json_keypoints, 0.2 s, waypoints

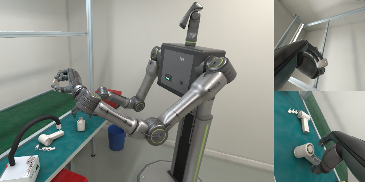R 633 -371 94, 8 -33 -94, 97 -19 15, 85, tips 18 4 148, 28 107 149, 8 107 149, -12 48 79, -26 46 71. L 793 -67 467, 74 -66 -14, 48 66 -58, 26, tips 18 -31 148, 28 -74 150, 7 -75 149, -12 -51 69, -26 -49 62. Camera 829 779 731, -45 -82 -35, -88 46 7
{"right": {"points": [624.0, -331.4, 207.2, 582.6, -361.2, 86.6, 684.0, -381.5, 102.2], "thumb": [18.0, 4.4, 148.0], "index": [28.2, 106.8, 149.3], "middle": [7.6, 106.8, 149.2], "ring": [-11.6, 48.0, 78.5], "little": [-25.6, 46.3, 70.9]}, "left": {"points": [704.4, 11.8, 483.4, 804.2, -52.3, 453.9, 782.0, -82.6, 480.3], "thumb": [17.8, -30.9, 147.7], "index": [28.3, -74.5, 149.7], "middle": [7.2, -74.8, 149.0], "ring": [-11.8, -50.8, 68.6], "little": [-26.2, -48.9, 61.9]}}

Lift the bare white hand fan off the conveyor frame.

{"right": {"points": [626.7, -335.6, 193.1, 590.4, -365.7, 73.2, 681.5, -384.3, 87.1], "thumb": [18.0, 11.4, 148.0], "index": [28.2, 99.8, 149.3], "middle": [7.6, 99.8, 149.2], "ring": [-11.6, 48.1, 78.6], "little": [-25.0, 46.5, 69.8]}, "left": {"points": [704.5, 12.7, 483.0, 800.4, -56.6, 458.0, 785.9, -76.4, 475.3], "thumb": [18.4, -38.6, 146.9], "index": [27.4, -69.8, 148.5], "middle": [7.2, -73.3, 148.6], "ring": [-11.8, -50.9, 68.6], "little": [-25.3, -49.8, 61.1]}}
